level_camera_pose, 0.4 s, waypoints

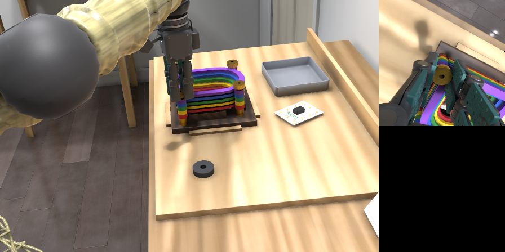R -62 517 962, 0 100 0, -24 0 97, 22. Camera 640, -4 54 84, 100 8 0
R485629490500600500476500597022

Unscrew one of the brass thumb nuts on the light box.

R485629491500600500446500584013
